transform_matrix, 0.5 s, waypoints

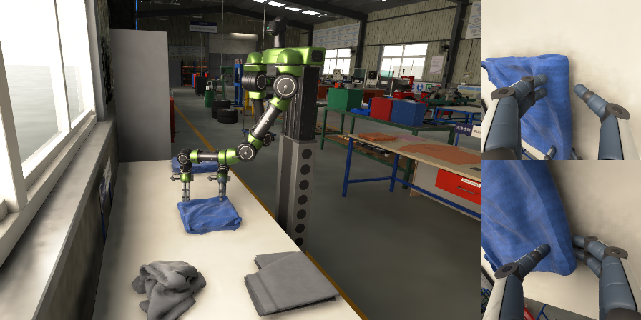R 347 36 25, 15 40 -90, -31 -85 -43, 32, tips 0 -25 145, 12 24 146, -12 24 146. L 542 18 38, 8 48 -87, -15 -86 -49, 41, tips 0 30 146, 12 -28 146, -12 -28 146. Base. Camera 775 1640 746, -30 -91 -28, -95 31 3
right matrix: 0.940 -0.310 0.147 0.347 -0.342 -0.850 0.401 0.036 0.000 -0.427 -0.904 0.025; gripper: 0.032; thumb: 0.000 -0.025 0.145; index: 0.012 0.024 0.146; middle: -0.012 0.024 0.146
left matrix: 0.984 -0.154 0.085 0.542 -0.176 -0.859 0.481 0.018 -0.001 -0.488 -0.873 0.038; gripper: 0.041; thumb: 0.000 0.030 0.146; index: 0.012 -0.028 0.146; middle: -0.012 -0.028 0.146
base: 0.000 0.000 0.000

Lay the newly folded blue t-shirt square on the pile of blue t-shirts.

right matrix: 0.940 -0.309 0.147 0.347 -0.342 -0.850 0.401 0.036 0.001 -0.427 -0.904 0.025; middle: -0.012 0.025 0.147
left matrix: 0.984 -0.149 0.093 0.542 -0.176 -0.836 0.520 0.023 0.000 -0.529 -0.849 0.031; index: 0.012 -0.029 0.147; middle: -0.012 -0.029 0.147
